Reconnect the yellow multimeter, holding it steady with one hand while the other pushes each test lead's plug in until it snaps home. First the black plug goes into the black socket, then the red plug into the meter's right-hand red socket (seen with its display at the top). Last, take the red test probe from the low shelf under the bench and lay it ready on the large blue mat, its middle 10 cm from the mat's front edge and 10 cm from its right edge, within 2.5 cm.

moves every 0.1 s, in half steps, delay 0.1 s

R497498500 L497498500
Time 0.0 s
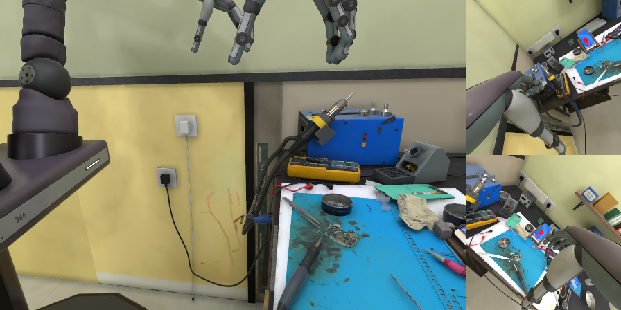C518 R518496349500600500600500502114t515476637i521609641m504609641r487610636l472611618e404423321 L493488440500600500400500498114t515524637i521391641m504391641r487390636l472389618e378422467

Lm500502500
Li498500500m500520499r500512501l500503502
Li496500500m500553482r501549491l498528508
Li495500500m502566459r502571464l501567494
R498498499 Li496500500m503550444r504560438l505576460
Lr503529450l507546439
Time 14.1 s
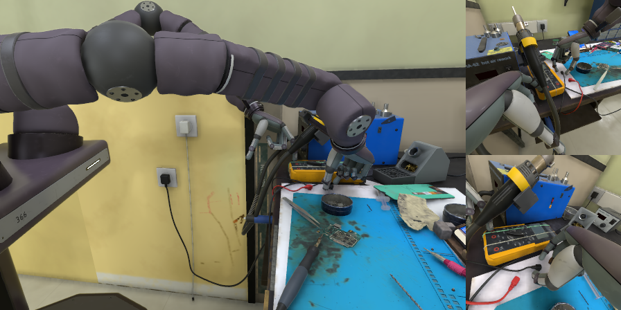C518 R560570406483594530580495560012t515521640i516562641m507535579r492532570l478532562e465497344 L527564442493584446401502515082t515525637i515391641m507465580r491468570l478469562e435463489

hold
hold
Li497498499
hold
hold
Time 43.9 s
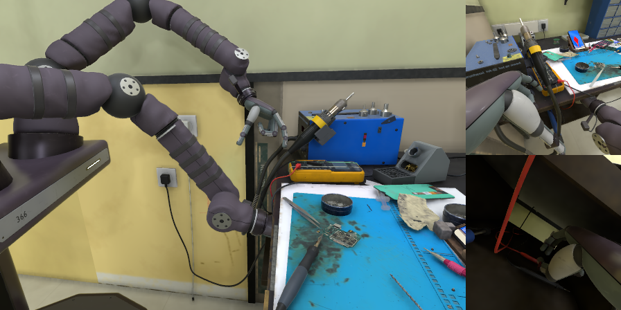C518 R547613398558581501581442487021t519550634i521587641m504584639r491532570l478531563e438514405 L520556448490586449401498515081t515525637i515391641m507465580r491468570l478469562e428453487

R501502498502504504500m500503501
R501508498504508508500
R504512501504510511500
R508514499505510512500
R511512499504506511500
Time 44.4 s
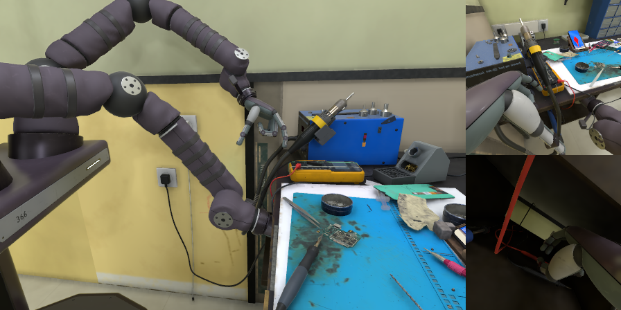C518 R548615398554584500583447482023t519550634i521587641m504587640r491532570l478531563e440513403 L520556448490586449401498515081t515525637i515391641m507465580r491468570l478469562e428453487

R510512498
R504508498502500507500
R501506498
R498504499
R497502497500500503500t500499500
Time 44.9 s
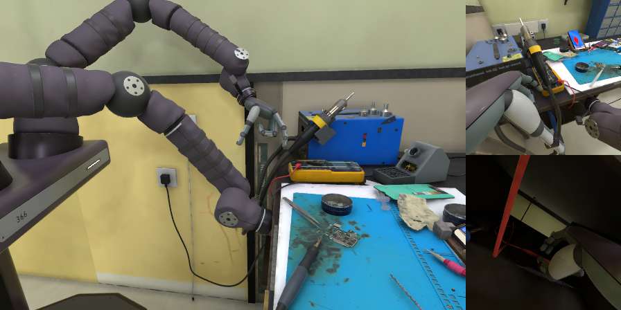C518 R549617398550587501585451480021t519551633i521587641m504587640r491532570l478531563e442513400 L520556448490586449401498515081t515525637i515391641m507465580r491468570l478469562e428453487

R497502497t500498500
Rt500496500
Rt499494501
Rt499493501
Ri500492499m500493501
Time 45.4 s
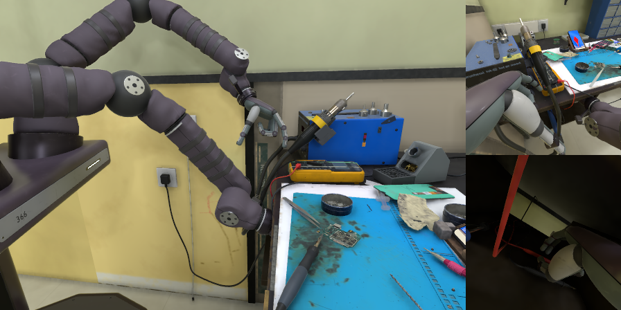C518 R549617398549587501586452480022t519550632i521587641m504587640r491532570l478531563e443512400 L520556448490586449401498515081t515525637i515391641m507465580r491468570l478469562e428453487

Ri501493501m499494501
Rt499496502i503496502m499494501
Rt500498503i503496502m500493500
Rt500500503i502496501m500493500
Rt500501503i500494501m500493500
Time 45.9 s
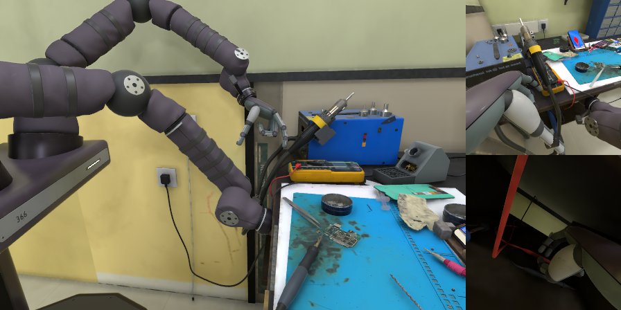C518 R549617398549587501586452480012t519551633i524578643m504576641r491532570l478531563e443512400 L520556448490586449401498515081t515525637i515391641m507465580r491468570l478469562e428453487

Ri499494501m500493500
Rt499498503i499494500m500493499
Rt498494503i499493500m500493499
Rt498492502i499492499m500494499
Rt498493500i499493499 L498498499
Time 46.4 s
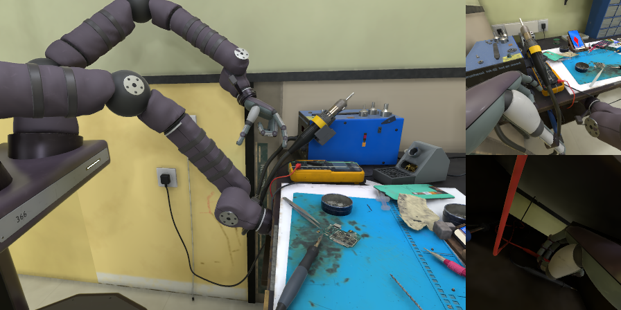C518 R549617398549587501585452481003t519551634i523569643m504570641r491532570l478531563e443512400 L520556448490586449401498515081t515525637i515391641m507465580r491468570l478469562e428453487

Rt498493500i499492499
Rt498493500i499492498
Ri499492498
Rt499497502i500491498
Rt499500502m500497499
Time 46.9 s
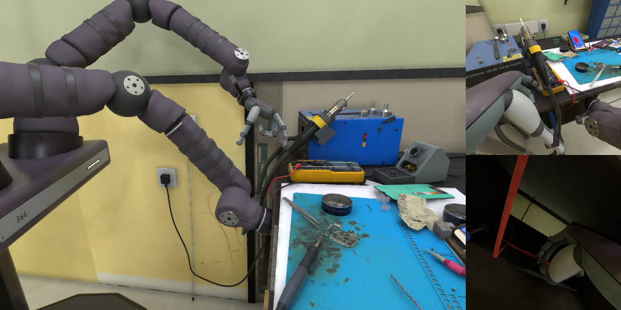C518 R549617398550587501585452481003t518547632i522563642m504567641r491532570l478531563e443512400 L520556448490586449401498515081t515525637i515391641m507465580r491468570l478469562e428453487

Rt499504503
R497504497
Rt498504503
R500502497t499504501i499491497
R500502497t499503501i499490497
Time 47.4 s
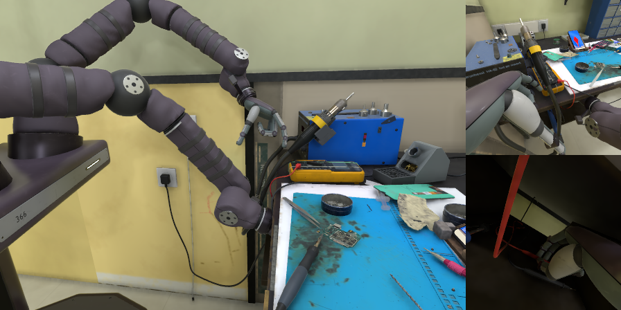C518 R549616398550587501585451480001t518551636i523566644m504568641r491532570l478531563e442512400 L520556448490586449401498515081t515525637i515391641m507465580r491468570l478469562e428453487

R500502497t499502500i499489497m501495498
R500500497
R500500497
R500498497
R500498497
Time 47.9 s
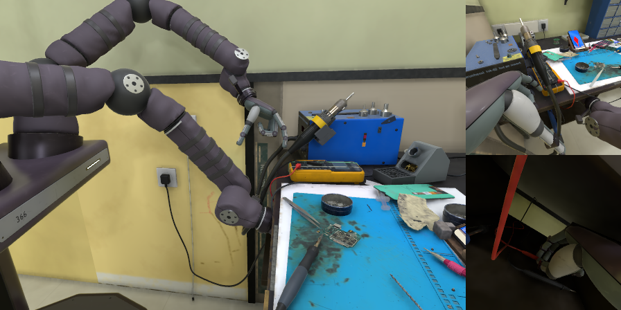C518 R549616398549587501585452480002t518549637i523565643m504567641r491532570l478531563e443511400 L520556448490586449401498515081t515525637i515391641m507465580r491468570l478469562e428453487

R498496499
R498494499
R498492499
R498490499t499504499
R498490499
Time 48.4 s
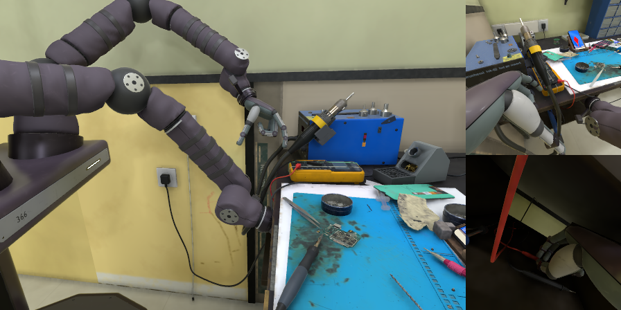C518 R549615398550587501585452480002t517547638i523563643m505566640r491532570l478531563e442511400 L520556448490586449401498515081t515525637i515391641m507465580r491468570l478469562e428453487

R498488499498500499500t499505499i499492498m500498499
R496488499498500496500i499494498
R493488502498500493500
R489492504499500489500m500499500
R488494505499502486500
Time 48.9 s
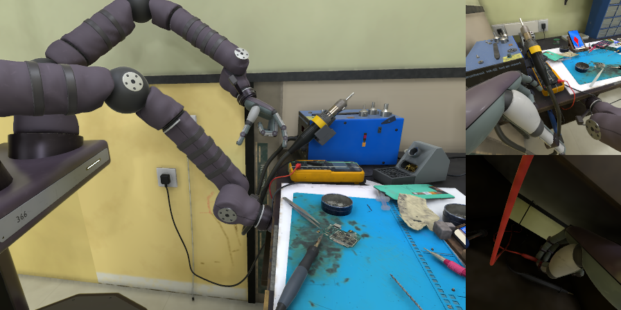C518 R549613399553585500583448481002t516547639i523561643m505565640r491532570l478531563e441511402 L520555448490586449401498515081t515525637i515391641m507465580r491468570l478469562e428453487

R486496507497502485500
R488494508497502485500
R489496507497502487500
R493496502498502490500
hold
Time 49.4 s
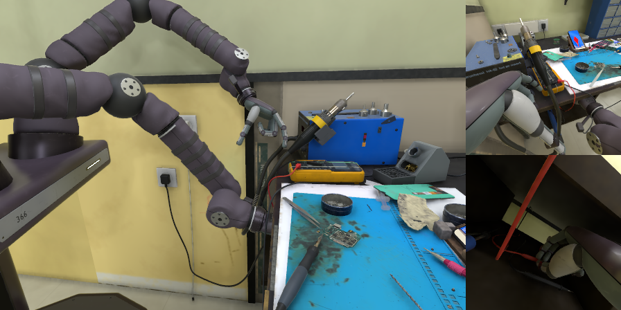C518 R547612400561579497577439481002t516547639i523561643m505565640r491532570l478531563e438514404 L520556448490586449401498515081t515525637i515391641m507465580r491468570l478469562e428453487

R497498497500500497500
R498498499
hold
hold
hold
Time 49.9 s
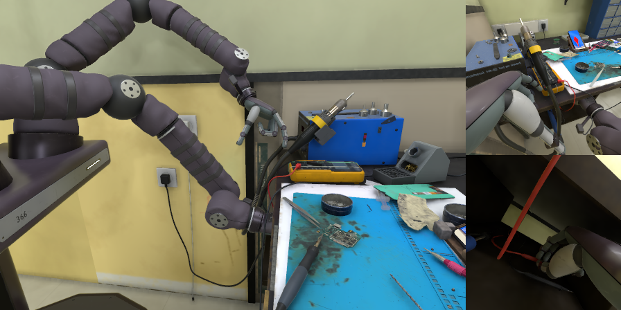C518 R547612400562578497576439481001t516547639i523561643m505565640r491532570l478531563e438514405 L520556448490586449401498515081t515525637i515391641m507465580r491468570l478469562e428453487

hold
hold
R493498502
R488498505
R480496512500498500500
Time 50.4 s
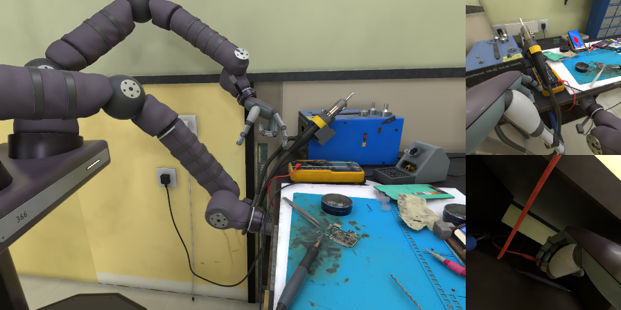C518 R546612400562578497577439481001t516547639i523561643m505565640r491532570l478531563e438514405 L520556448490586449401498515081t515525637i515391641m507465580r491468570l478469562e428453487

R472496518e477500522
R463496524500498497500e471498526
R454496527500498497500
R450494529500498500500
R447494529500498503500
